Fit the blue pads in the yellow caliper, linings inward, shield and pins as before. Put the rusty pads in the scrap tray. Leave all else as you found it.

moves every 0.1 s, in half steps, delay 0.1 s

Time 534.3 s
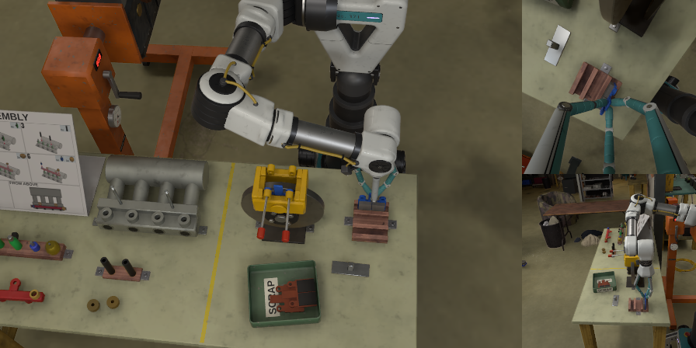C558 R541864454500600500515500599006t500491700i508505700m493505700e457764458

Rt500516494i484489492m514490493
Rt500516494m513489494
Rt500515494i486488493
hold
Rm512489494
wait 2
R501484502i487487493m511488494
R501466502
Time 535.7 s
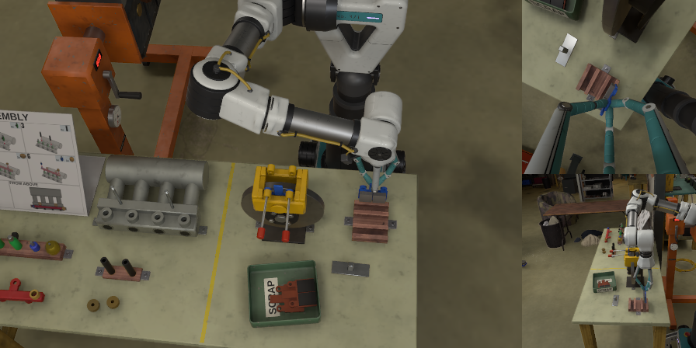C558 R541850454501600500515500599002t500492699i505504699m495504699e455758460

R483366501i488487493m510487494
R471366498
R460368498i484490492m515491493
R446376496
R432384495
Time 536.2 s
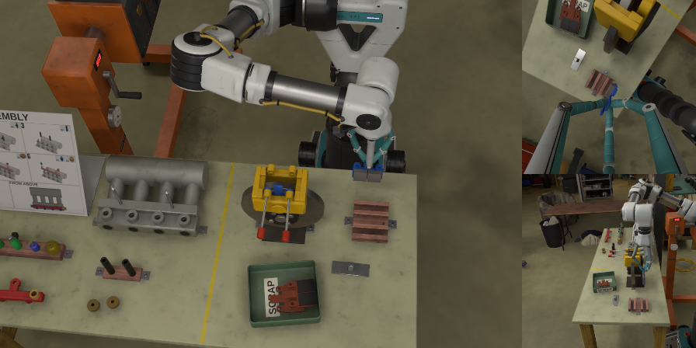C558 R535822453501600500515500599002t500492699i505504699m495504699e449745468

R416398494e429476556
R401412494e420484562
R389432493e413498565
R380450492e411512566
R373468491e410522569
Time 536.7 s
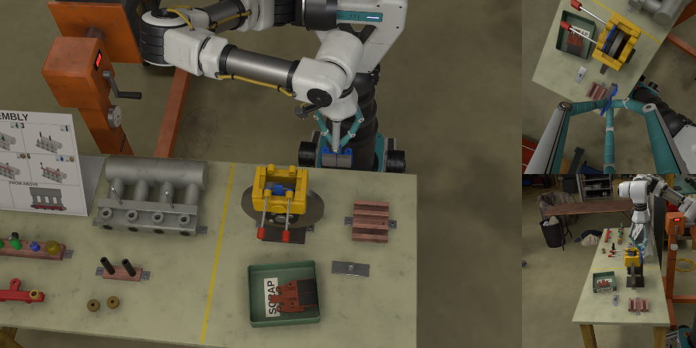C558 R515803452501600500515500599002t500492699i505505699m495505699e433740480

R373482491
R380498492
R396508494499498503500
R428518495
R460520498
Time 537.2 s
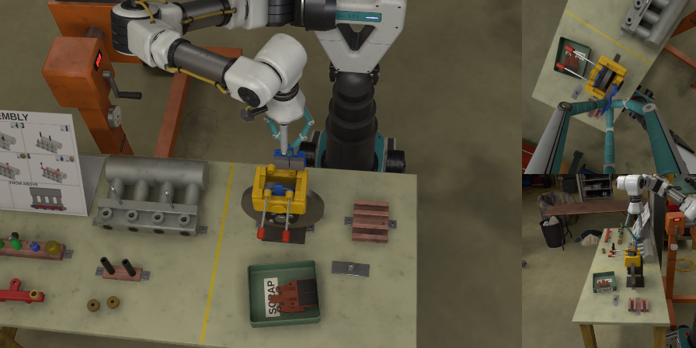C558 R489802449501600500514500599002t500492699i505505699m495505699e416746494

R485516500
hold
hold
hold
hold
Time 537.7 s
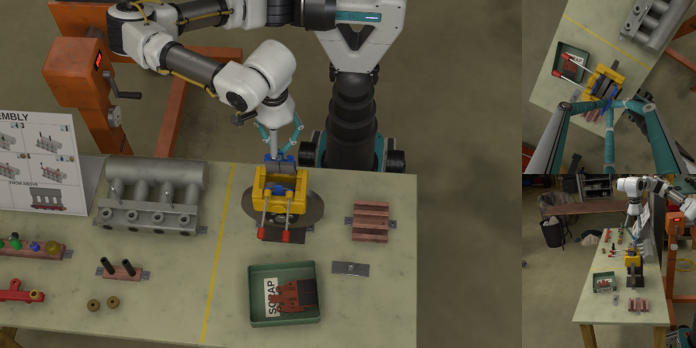C558 R485804449500600499514500599002t500492699i505505699m495505699e412749496

R504506500495500504500
R504514500493498510500
R508520503492498512500
R509518505494498511500
R507514506
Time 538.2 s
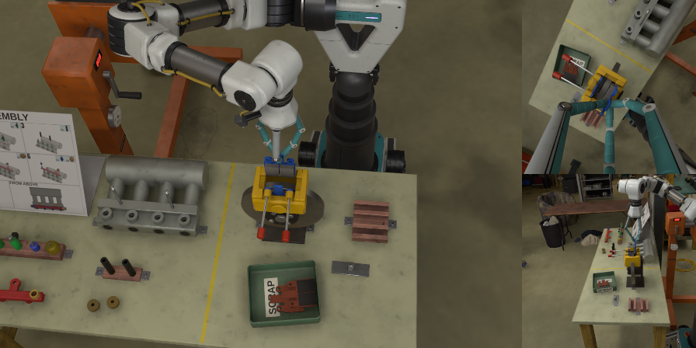C558 R485807449495600496513504599002t500492699i505505699m495505699e413749496

R507510506497500503500
R510506508
R513502509497500499500
R510500508497500497500
R504500509497500493500
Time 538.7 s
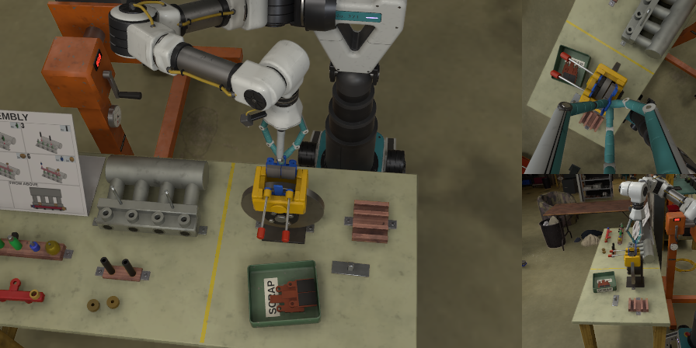C558 R487810450493600494512507599002t500492699i505505699m495505699e414748495

R497504508498500490500
R493508508498500490500
R492510506499500492500
R493512503499500494500
R496516500e485512515
